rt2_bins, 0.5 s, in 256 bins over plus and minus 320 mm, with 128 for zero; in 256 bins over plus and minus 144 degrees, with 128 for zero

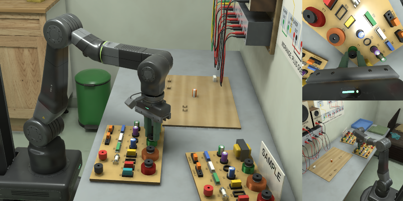R 500 -239 48, 0 0 -100, -77 64 0, 25. Base. Camera 564 -1333 735, -6 89 -46, 100 7 1

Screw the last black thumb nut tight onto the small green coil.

0 128 128 128 128 128 84 163 128 128 128
